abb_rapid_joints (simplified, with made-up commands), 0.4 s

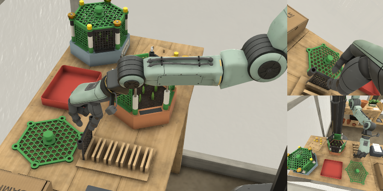R joints 31 23 67 -19 -54 31, 629 -379 131, 3 -5 -100, 56 -83 6, 8, tips 20 37 149, 21 75 151, 8 53 89, -14 48 80. Torso joints 834. Camera 1018 432 1038, -44 -60 -67, -82 57 3
MoveAbsJ [31.3,23.0,67.4,-19.2,-54.3,30.7], v10, fine, tool0;
g_MoveTo 7.6;
Set_thumb [19.7,37.2,148.5];
Set_index [21.2,75.1,150.5];
Set_middle [8.3,52.6,89.0];
Set_ring [-13.6,48.2,79.7];
Set_torso [833.6];

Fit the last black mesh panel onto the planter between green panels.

MoveAbsJ [31.3,23.5,62.3,-20.4,-50.0,32.6], v80, fine, tool0;
g_MoveTo 1.6;
Set_thumb [19.8,41.5,147.4];
Set_index [21.3,68.8,148.5];
Set_middle [7.2,52.6,88.9];
Set_ring [-13.6,48.2,78.6];
